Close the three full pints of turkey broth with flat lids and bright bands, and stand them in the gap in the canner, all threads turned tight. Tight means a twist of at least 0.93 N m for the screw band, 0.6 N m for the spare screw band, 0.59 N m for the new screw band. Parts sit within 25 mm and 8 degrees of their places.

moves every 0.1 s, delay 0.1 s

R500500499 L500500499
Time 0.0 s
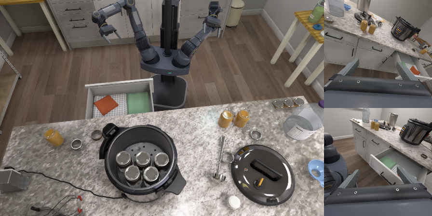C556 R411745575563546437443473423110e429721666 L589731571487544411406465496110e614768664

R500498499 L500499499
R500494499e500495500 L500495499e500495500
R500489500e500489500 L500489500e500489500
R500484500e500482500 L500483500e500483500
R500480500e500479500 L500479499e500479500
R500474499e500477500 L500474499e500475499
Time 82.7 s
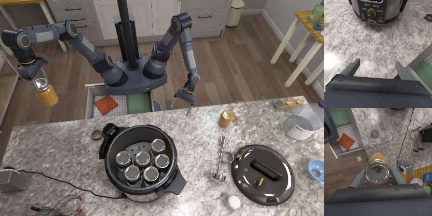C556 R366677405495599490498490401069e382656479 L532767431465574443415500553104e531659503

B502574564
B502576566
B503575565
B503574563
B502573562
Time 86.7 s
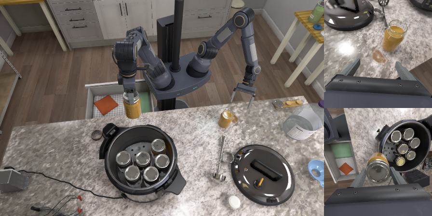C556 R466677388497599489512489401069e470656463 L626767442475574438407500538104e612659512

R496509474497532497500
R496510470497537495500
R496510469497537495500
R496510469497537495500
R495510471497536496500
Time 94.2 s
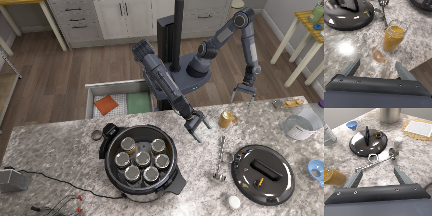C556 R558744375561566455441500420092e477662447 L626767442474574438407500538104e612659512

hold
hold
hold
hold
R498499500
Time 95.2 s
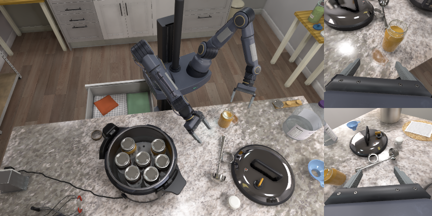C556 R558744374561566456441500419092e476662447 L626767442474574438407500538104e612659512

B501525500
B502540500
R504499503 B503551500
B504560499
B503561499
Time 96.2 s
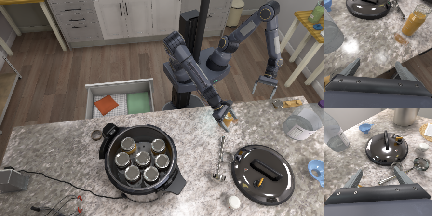C556 R599744391561566455441500419092e517662464 L667767459474574438408500538104e653659529

hold
hold
hold
L501500501
hold
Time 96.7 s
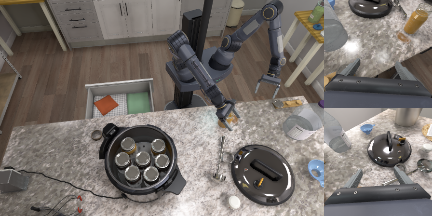C556 R602744393561566456441500419092e520662465 L670767460474574438408500538104e657659530

hold
hold
R499500500500500500497 L499499500500500500488
R498503497500499500500 L495496497498501501500
R496507492500498500500 L490491492495503503500
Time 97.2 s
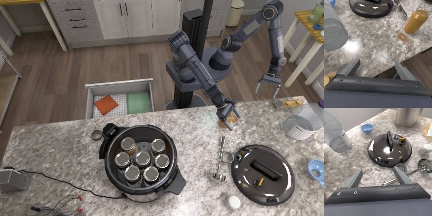C556 R603744393561566456441500419092e521663465 L670767460474574438408500538104e657659530

R493516483501497500500 L481484484491506506500
R491523476501495501500 L472477475487509509500
R489531468501494501500 L464471469484511512500
R487535462501492501500 L459466465482513515500
R486537461501492501500 L458464464483514517500
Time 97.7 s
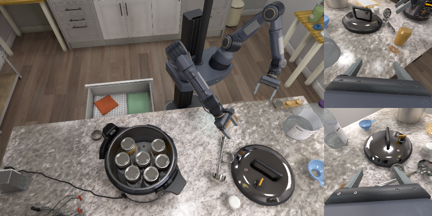C556 R599754382563567461447500415089e517672453 L659758450458558430413496549092e659660529

R485536461501492502500 L458463465484515518500
R487534465501493502500 L457461465484515519500
R489528471500494501500 L457462466485515520500e505520467
R492519481500497501500 L459463468487515521500e503523464
R495511488500498501500 L459463469488516522500
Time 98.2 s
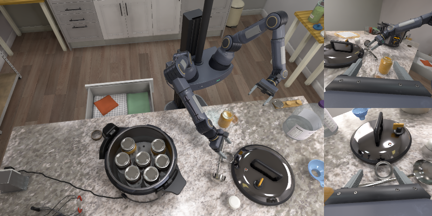C556 R593772363566570471459501409089e516693437 L638740431428520434431489572092e662668517

R498504495 L464466472490514520500
L471472477493512518500
R500499502 L479479484495509513500
L487487490497506508500
L494493496
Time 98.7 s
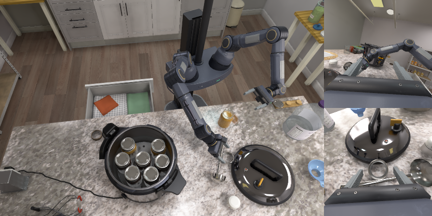C556 R591776360566570472460501408089e516697435 L621725417413484453455482588092e663679501

hold
L500499502500500501500
hold
hold
hold
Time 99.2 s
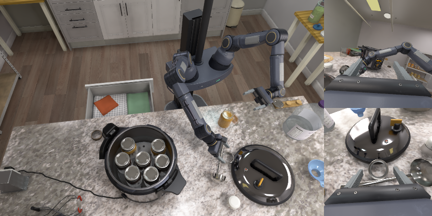C556 R592776360566570472460501408089e517697435 L619723416413481455458482589092e663681500

hold
R501499501
hold
R501499501
hold
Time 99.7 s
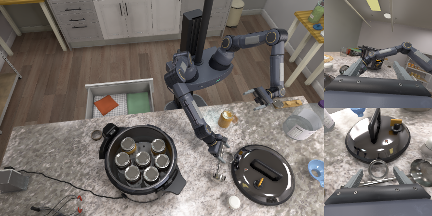C556 R592776360566570472460501408089e517697435 L619723416413481455458482589092e663681500

hold
R502503501500500500497
R504507500499500500500
R507513499
R508515498
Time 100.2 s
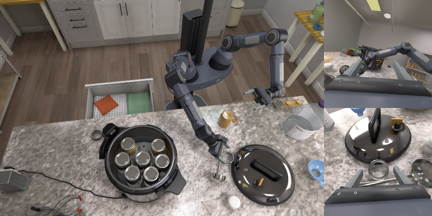C556 R593777360566570472460501408089e517698434 L619723416413481455458482589092e663681500

R509515497499500500500
R508511497
R507509499
R505507499
R503504499
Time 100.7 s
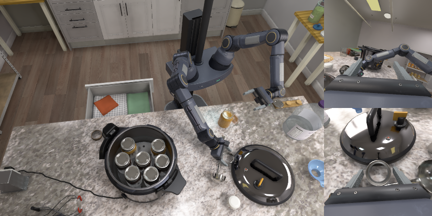C556 R597784358566570472461500408086e520704431 L619723416413481455458482589092e663681500

hold
hold
R500499502500500500496
hold
hold
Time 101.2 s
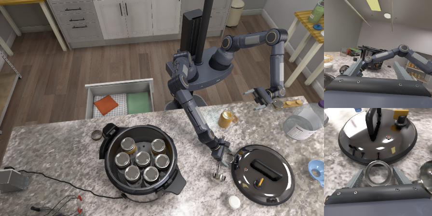C556 R598786358566570471460500408086e521705431 L619723416413481455458482589092e663681500

hold
R500499501500500500496
hold
R500499501500500500496
hold
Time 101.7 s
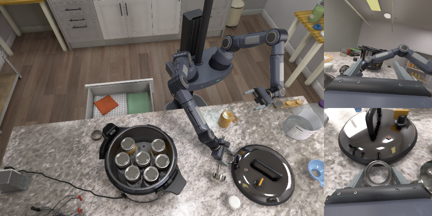C556 R598786358566570472460500408078e521705431 L619723416413481455458482589092e663681500

R500499501500500500496
hold
R500499501500500500496
hold
hold
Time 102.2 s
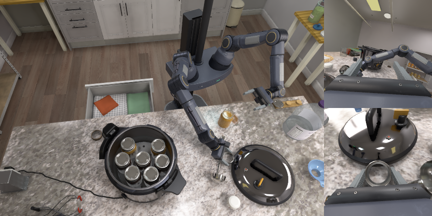C556 R598786357566570472461500408070e521705431 L619723416413481455458482589092e663681500

hold
R498493502
R497486503
R496477505500501499500e493488506
R498470509503502497500
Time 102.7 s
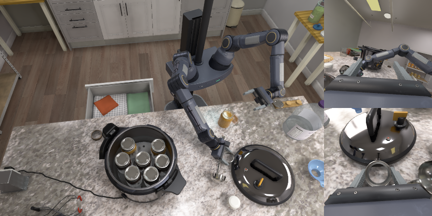C556 R597783358566570472460500408070e521703432 L619723416413481455458482589092e663681500

R502464518508506491500
R508461529514509486500
R512458538520511482500
R514456541525512480500
R516455544528511479500
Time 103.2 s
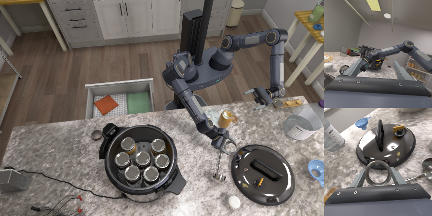C556 R599765368574562475451524416070e513692439 L619723416413481455458482589092e663681500

R516453545530510480500
R515454544531508481500e487484517
R515454545532507482500e488485517
R514455545534505484500e492485517
R515454544534504485500
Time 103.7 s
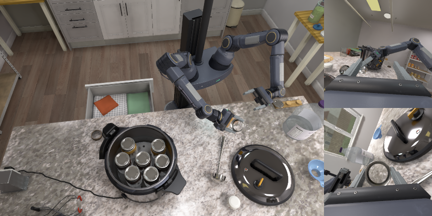C556 R607742391589543489457577454070e506682449 L619723416413481455458482589092e663681500

R513458540533502487500
R511465535528501490500
R508475525520500493500
R505484516513500496500
R502492508
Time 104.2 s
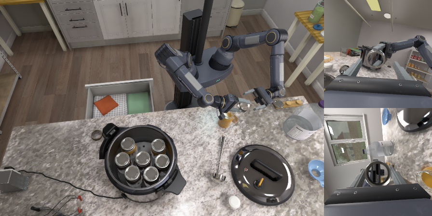C556 R613723409596527503473596502070e505674456 L619723416413481455458482589092e663681500

R500497504502499499500
hold
hold
hold
hold
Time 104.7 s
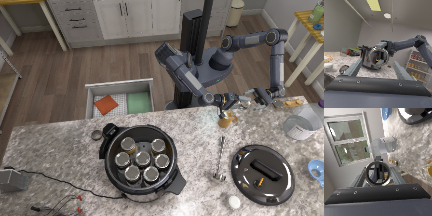C556 R613721411597524506475597508070e505674457 L619723416413481455458482589092e663681500

L497498500499500500496
L493496498
R500499501 L488495496499501499500
L485494495
L484494495
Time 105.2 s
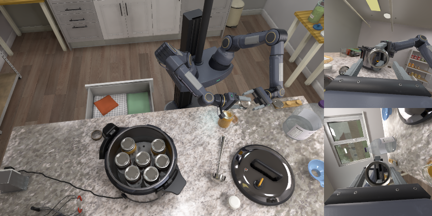C556 R613721411597524506475597507070e505674457 L617722414412481456458483589088e662681499

L486495495
L489496496
L492498497
L495499499
hold
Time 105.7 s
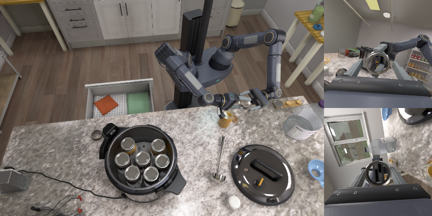C556 R613721411597524506475597507070e505674457 L610720411412481456459483590088e659681498

hold
L501499502500500500496
hold
hold
hold
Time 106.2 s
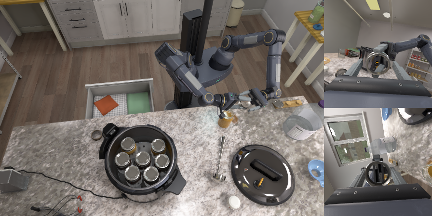C556 R613721411597524506475597507070e505674457 L610720411412481456459483589088e659681498

hold
L500499501500500500496
hold
L500499502500500500496
hold
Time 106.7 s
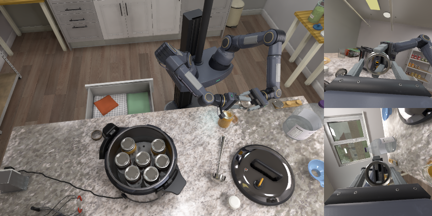C556 R613721411597524506475597507070e505674457 L610720411412481456459483589080e659681498

L500499501500500500496
L500499501
L500499501500500500496
hold
hold
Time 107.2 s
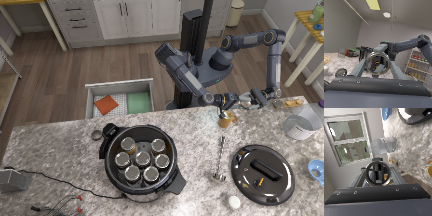C556 R613721411597524506475597507070e505674457 L610720411412481456459483589070e659681498

hold
L500500502499500500496
hold
hold
hold
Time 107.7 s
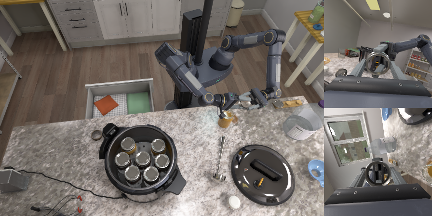C556 R613721411597524506475597507070e505674457 L610720411412481456459483589070e659681498

R500499501500501500525
L500499501
L500499501500500500500
hold
hold
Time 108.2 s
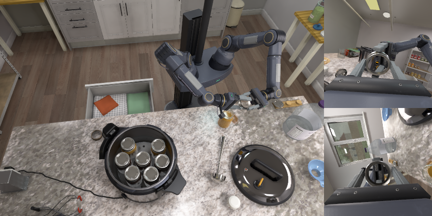C556 R613721411597524505475597507086e504674457 L610720411412481456459483590070e659681497

hold
L503500503
L508501506
R497498502 L518500509503500493500e500491508
R492497501 L529498512509500482500e494477520
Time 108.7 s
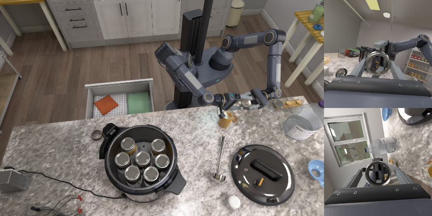C556 R613721411597524505475597507095e504674457 L611720412412481456459483590070e660681498

R488497503498499500496 L540495514515501470500e487467529
R488500505495498501500 L548494516519500460500
R500506510490496502500 L554492516521500454500
R520514514485493503500 L557491517522499454500
R538521519481491503500 L561489518523499453500
